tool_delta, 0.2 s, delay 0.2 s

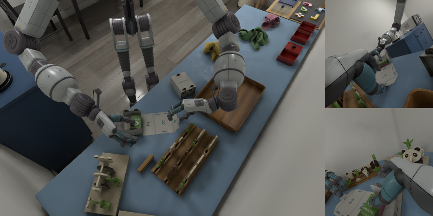R -137 769 391, 83 55 8, 23 -20 -95, 89, tips 24 3 154, 30 113 155, 6 113 154. L 72 784 474, -55 83 -8, 82 56 13, 49, tips 21 -23 153, 30 -92 155, 6 -93 154. Base. Camera 1631, 0 83 56, 100 0 0

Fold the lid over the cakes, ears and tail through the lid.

R498499501500499499503t490497498i500500500m500500500 L500492505500500500496t499499500i501501500m500500500 B500500500
